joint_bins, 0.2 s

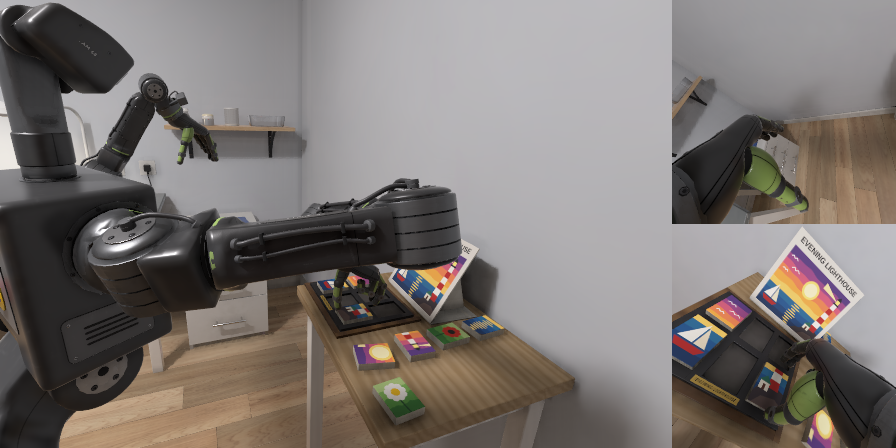R joints 109 55 -118 126 55 -83 108, 452 -258 50, 0 0 -100, 84 -54 0, 72, tips 15 3 125, 24 91 126, 7 90 126, -10 42 58, -22 40 53. L joints 81 52 -26 99 65 -115 26, 476 350 306, 0 0 -100, -100 0 0, 96, tips 15 12 123, 21 -106 124, 4 -106 125, -13 -107 122, -28 -104 102. Torso joints 295. Base. Camera -131 -610 447, 78 55 -30, 59 -81 3

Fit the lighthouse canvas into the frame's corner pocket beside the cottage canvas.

131 147 127 128 126 131 113 174 128 127 128 128 129 128 128 128 128 128 128 128 128 129 127 128 128 128 128 128 128 128 255 128 128 128 128 128 128 128 128 128 128 128 128 128 128 128 128 128 128 128
